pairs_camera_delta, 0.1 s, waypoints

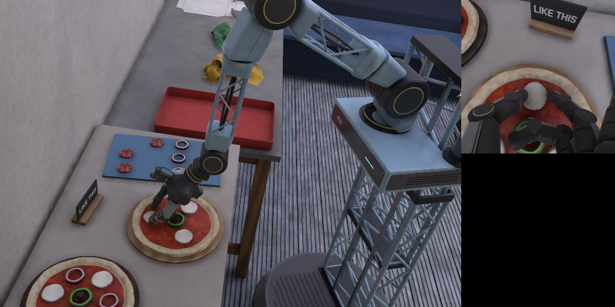R -229 174 1529, -66 60 45, -5 -63 77, 33, tips 0 -30 177, 30 128 154, 0 26 181, -30 -25 119. Camera 1162, 12 -77 -62

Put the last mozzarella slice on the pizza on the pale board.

position x=+0 y=+0 z=+0 grip=-2 thumb thumb_x=+0 thumb_y=+2 thumb_z=-1 index index_x=+0 index_y=+1 index_z=-1 middle middle_x=+0 middle_y=-1 middle_z=+1 ring ring_x=+0 ring_y=+0 ring_z=+0
